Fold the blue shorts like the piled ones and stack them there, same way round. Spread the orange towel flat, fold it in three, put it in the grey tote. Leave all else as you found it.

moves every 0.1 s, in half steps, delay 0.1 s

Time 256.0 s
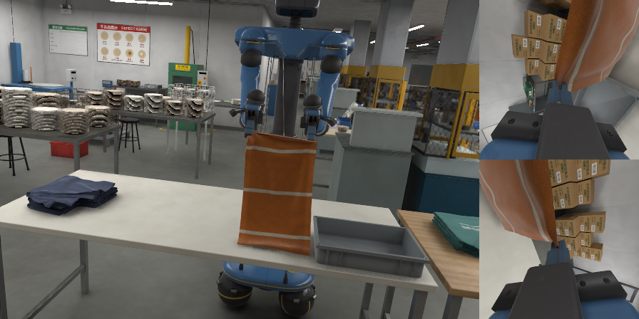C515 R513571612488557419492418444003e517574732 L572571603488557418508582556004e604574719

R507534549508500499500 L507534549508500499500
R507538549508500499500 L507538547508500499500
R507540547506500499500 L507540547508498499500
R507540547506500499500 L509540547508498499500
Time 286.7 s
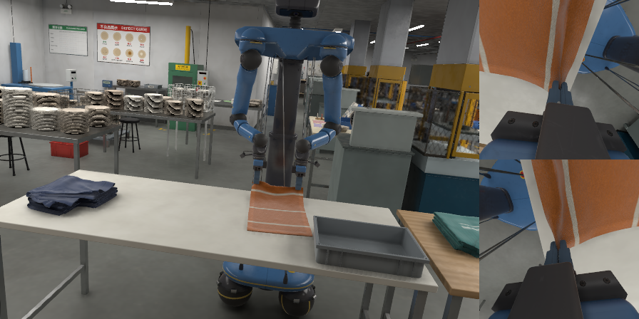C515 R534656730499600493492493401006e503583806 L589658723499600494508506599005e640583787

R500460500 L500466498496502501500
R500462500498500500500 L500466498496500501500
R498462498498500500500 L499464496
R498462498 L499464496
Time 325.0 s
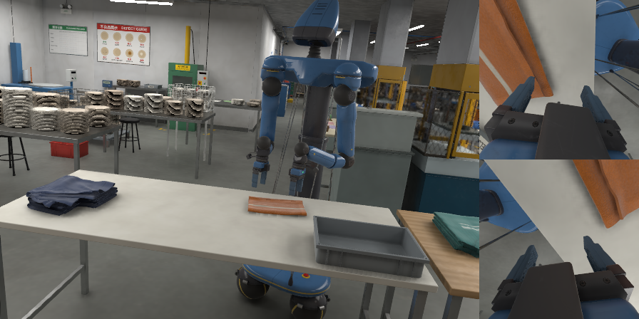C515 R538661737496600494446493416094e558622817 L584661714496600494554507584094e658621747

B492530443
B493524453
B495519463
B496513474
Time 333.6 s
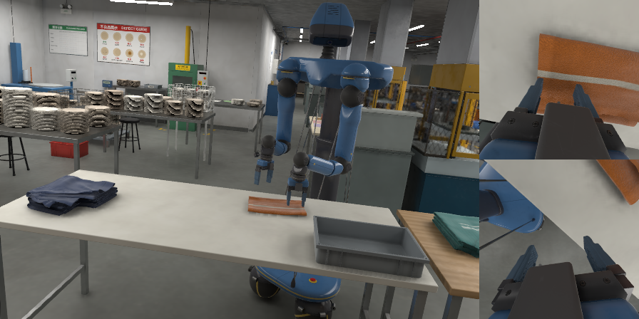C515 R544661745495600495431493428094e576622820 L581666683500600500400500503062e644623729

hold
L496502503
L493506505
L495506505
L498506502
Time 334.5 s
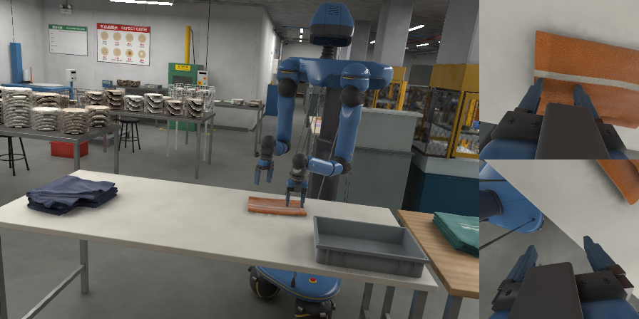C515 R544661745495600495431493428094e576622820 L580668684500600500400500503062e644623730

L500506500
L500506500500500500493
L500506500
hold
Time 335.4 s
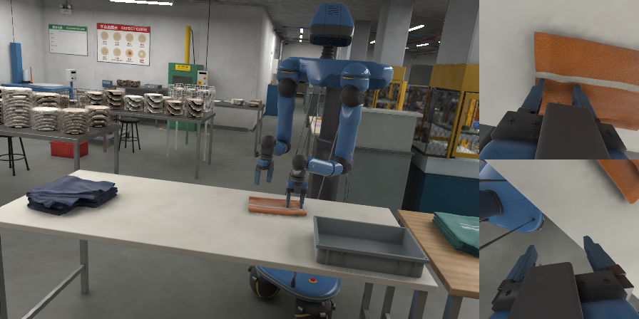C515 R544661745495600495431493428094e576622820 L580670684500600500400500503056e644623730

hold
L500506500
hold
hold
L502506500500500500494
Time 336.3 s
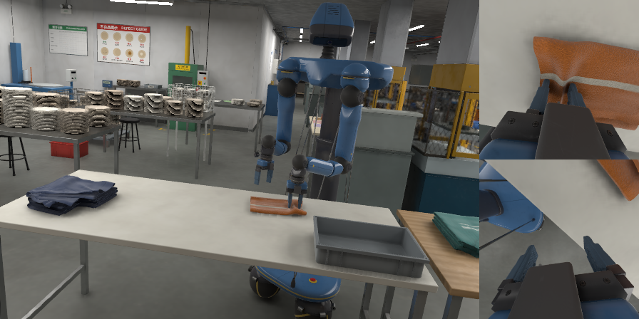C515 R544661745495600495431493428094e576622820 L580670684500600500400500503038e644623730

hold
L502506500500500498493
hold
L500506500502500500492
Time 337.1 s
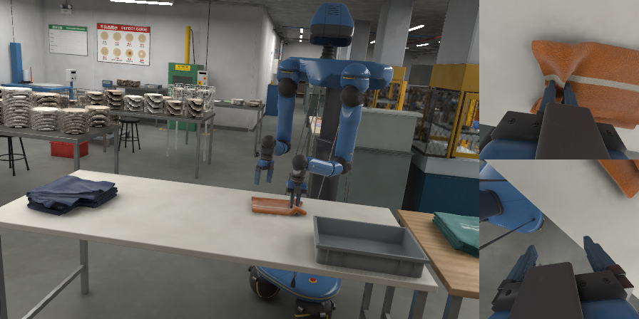C515 R544661745495600495431493428094e576622820 L580670684500600500400500503018e644623730

L502508502500500498491
L502506500502500500492
L502506500502500500492
L502508502500500498493
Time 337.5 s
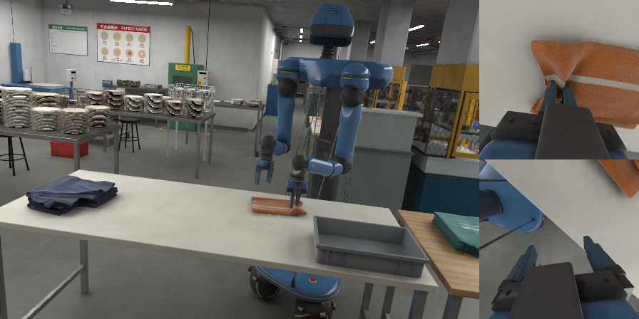C515 R544661745495600495431493428094e576622820 L580669684499600500400499503015e644623730

hold
hold
hold
hold
R500496500 L502504500
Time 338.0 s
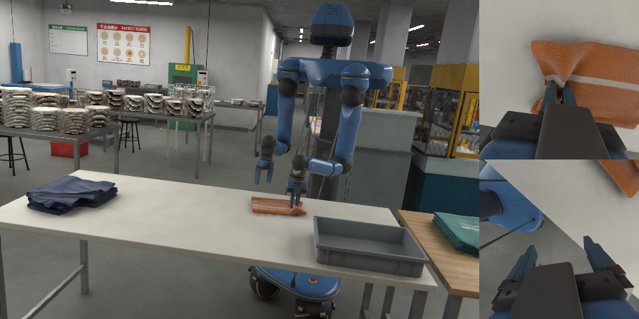C515 R544661745495600495431493428094e576622820 L579670684500600499400500503015e644623730

R500486500e500488500 L502494500e500488500
R500474498e500472500 L502480502e500472500
R500462498e500460500 L502466502e500460500
R500452500e500458498 L502452500e500458500
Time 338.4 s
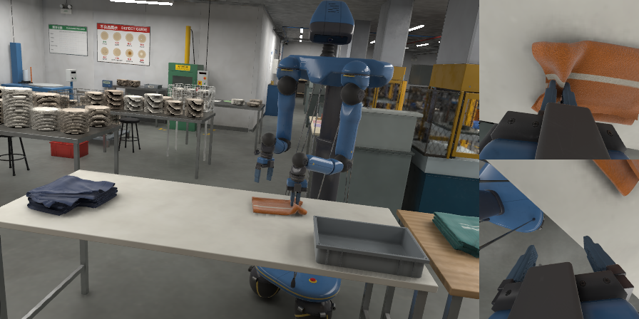C515 R543657745495600495431493428094e576619820 L580666684500600500400500503015e644620730

R500450502e500458498 L500448500e498458498
R500452502e500460500 L500452500e498458498
R500458500e500460500 L500458500e500460500
R500460500e500460500 L500460500e500460500
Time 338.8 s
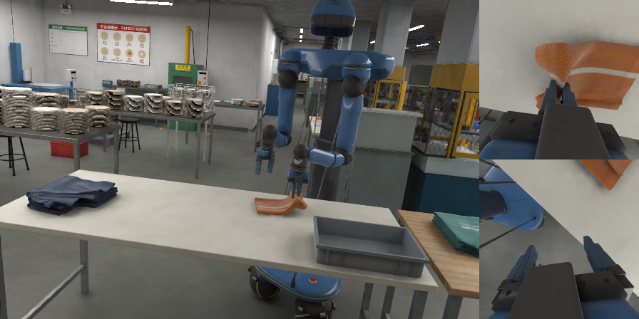C515 R544646745495600495431493428094e576610819 L580655684500600500400500503015e644611730

R500462500e500460500 L500460500e500460500
R500462500e500460500 L500460500e500460500
R500460500e500460500 L500460500e500460500
R500460500e500460500 L500460500e500460500
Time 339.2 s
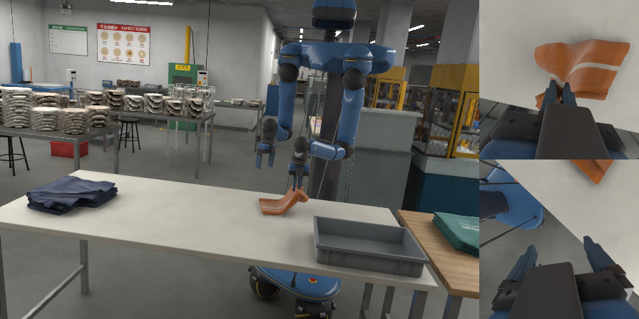C515 R543636745495600495431493428094e576599819 L580645684500600500400500503015e644599730

R500460500e500460500 L500460500e500460500
R500462500e500460502 L500460500e500460500
R500468500e500460502 L500466500e500460500
R502478502e501464504 L500478500e502464502
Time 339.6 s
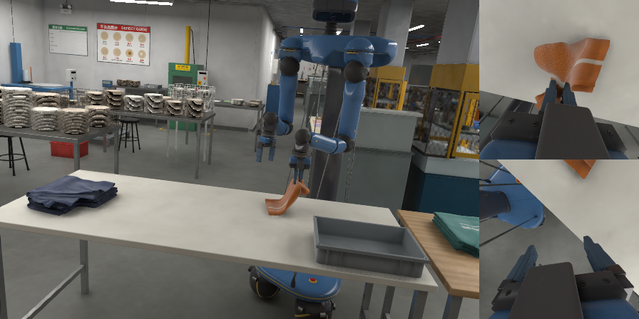C515 R543628745495600495431493428094e576592819 L580638684500600500400500503015e644593730

hold
R500498500
hold
hold
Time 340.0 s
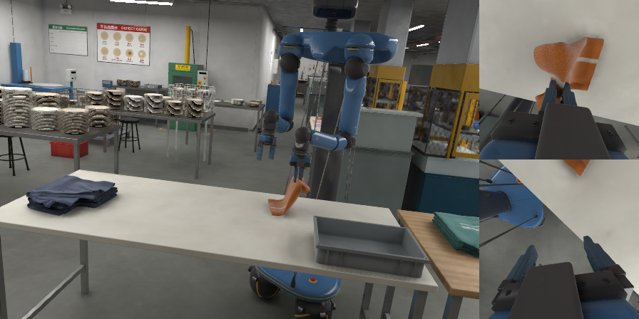C515 R544626745495600495431493428094e576587820 L580636684500600500400500503015e645588730

hold
hold
L502496500
L502494500500500502500
L500492500501500504500
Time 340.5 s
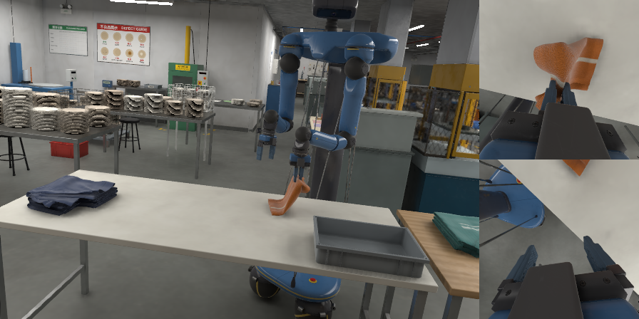C515 R543626745495600495431493428094e576587820 L580636684500600500400500503015e645588730

L500488500501500504500
L500484500501498506500
L502480500501498508500
L502476498500500510500
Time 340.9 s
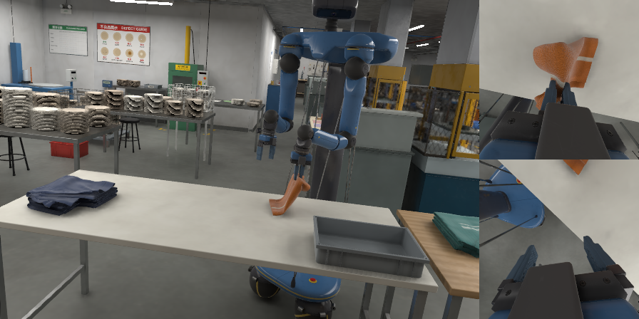C515 R543626745495600495431493428094e576587820 L580633684496600500400496503014e645588730

L499472496500500512500
L499468494500500512500
L499466492500500514500
L498464490501500516500
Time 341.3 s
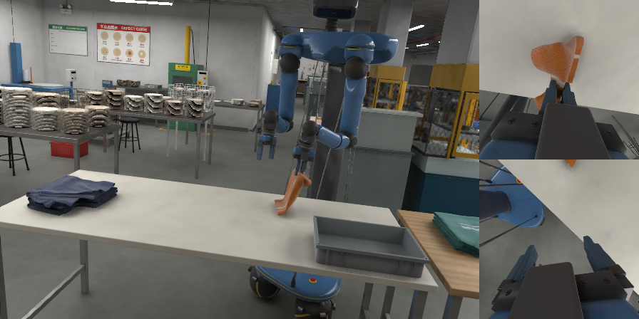C515 R544626745495600495431493428094e576587820 L580626683486599500401486503014e647588732

L498462488500500514500
L495460483500500512500
L494460475498500513500
L494460465498500511500
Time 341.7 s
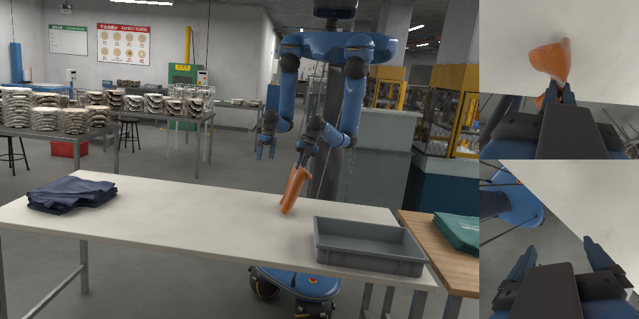C515 R544626745495600495431493428094e576587820 L579618680476597501403476503014e647588732

L493460461498500511500
R500500500 L491464459498500511500
L491468457498502511500
L493472457497502507500
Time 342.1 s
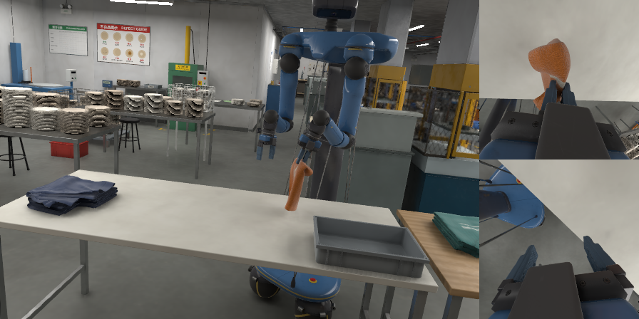C515 R543626745495600495431493428094e576587820 L577610671468595499405468504014e643588728

L495476458
L495476458498500498500
L494478456497502496500
L494480454497502496500
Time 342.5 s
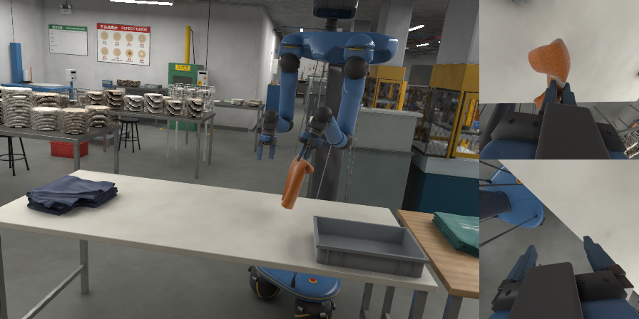C515 R544626745495600495431493428094e576587820 L576605661467595498406468505014e637588720

L494482452498502498500
L494482452498502498500
L494482452497502496500
L495484450497502496500
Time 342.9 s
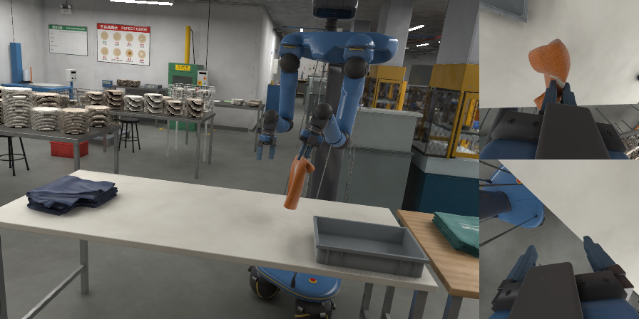C515 R543626745495600495431493428094e576587820 L574601651470595497405470507014e632585711

L493486450495500497500
L493486450495502497500
L493486450
L493486450497502496500
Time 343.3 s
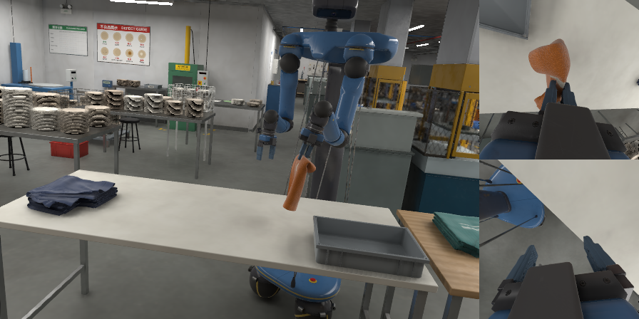C515 R543626745495600495431493428094e576587820 L573597638472596495404473509014e626581700

L496486452
L496488452499502496500
L496488452499502494500
L498488452499502494500
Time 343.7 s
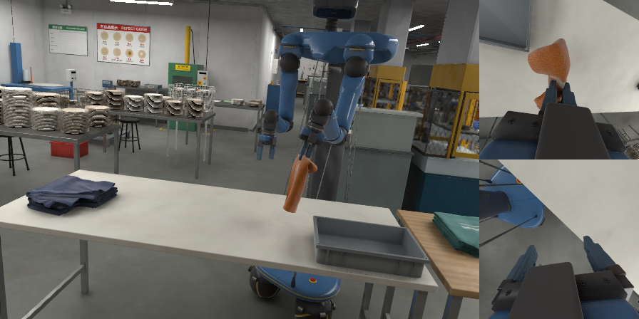C515 R544626745495600495431493428094e576587820 L572595628475597495404475510014e623578693

L500490451501502494500
L503490449503500493500
L507488446503500493500
L511490445501502494500
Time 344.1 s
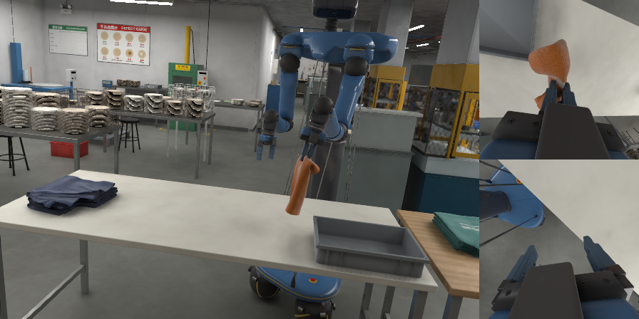C515 R543626745495600495431493428094e576587820 L572593617479598497403480510014e619572683

L513492445501502492500
L515492449503502491500
L518490450503502493500
L520492454503500493500
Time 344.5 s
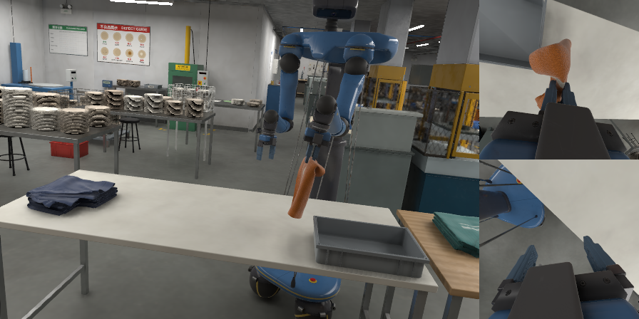C515 R543626745495600495431493428094e576587820 L575592605485599499402485512014e617564674

L523494457501500492500
L524496463501502492500
L525498469503502493500
L528498473501502494500
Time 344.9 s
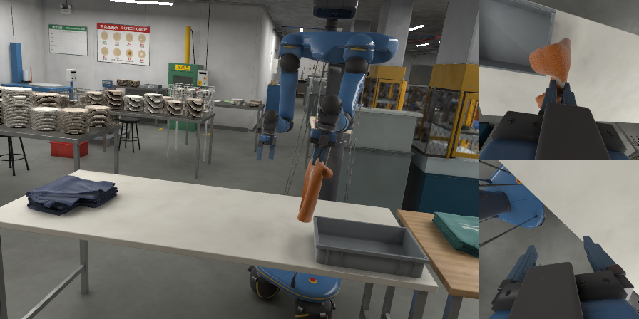C515 R544626745495600495431493428094e576587820 L580591596490599501401490512014e616557666

L532498476499502494500
L537500477499500494500
L541500479499500494500
L541500481499502494500
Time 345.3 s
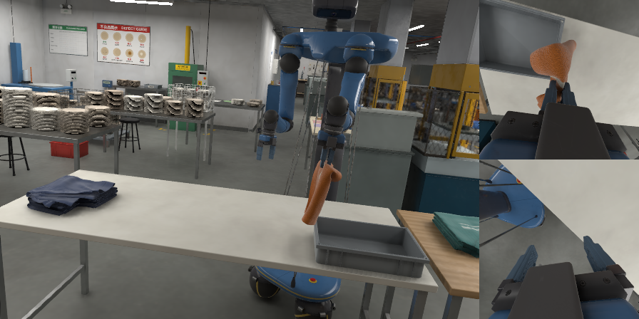C515 R543626745495600495431493428094e576587820 L587591590494600501401494513014e618553662

L540502485499502494500
L536502488499500494500
L533502490499500496500
L529502493499502496500
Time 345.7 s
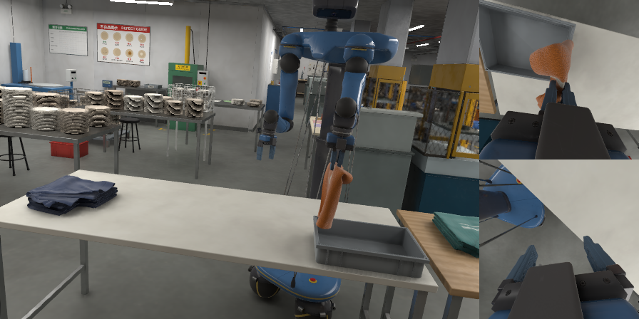C515 R544626745495600495431493428094e576587820 L597591587498600501401498514014e622552660

L526502496499500496500
L522500496
L516500497500500498500
L510500498
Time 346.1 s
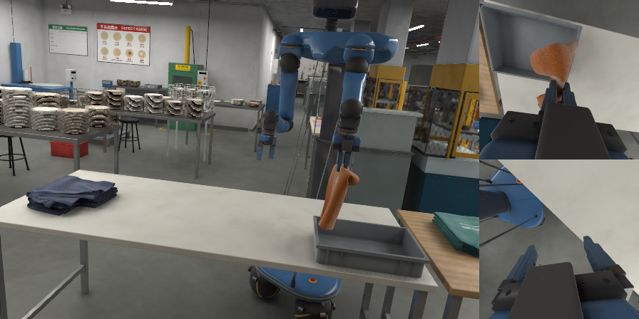C515 R544626745495600495431493428094e576587820 L601592586499600500401499514014e623553660

L506500499
hold
hold
hold
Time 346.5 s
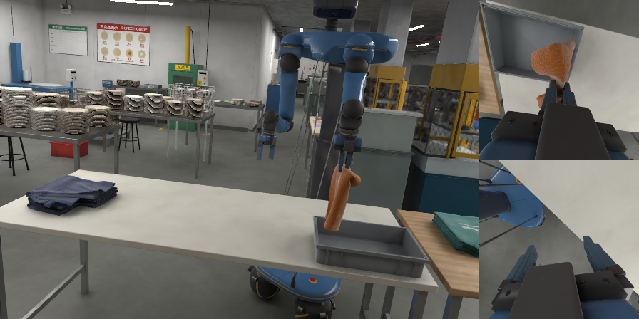C515 R543626745495600495431493428094e576587820 L602592585500600500401500514014e624553660

hold
hold
hold
hold
